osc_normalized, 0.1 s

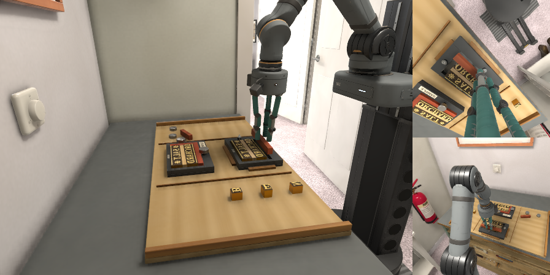R 519 171 883, 2 -4 -100, -100 0 -2, 25. Base. Camera 800 900 1182, -13 -92 -37, -99 15 -3

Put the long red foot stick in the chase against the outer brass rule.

[-0.001, -0.004, -0.012, 0.005, 0.007, 0.007, 0.70, 0.000, 0.000, 0.000]
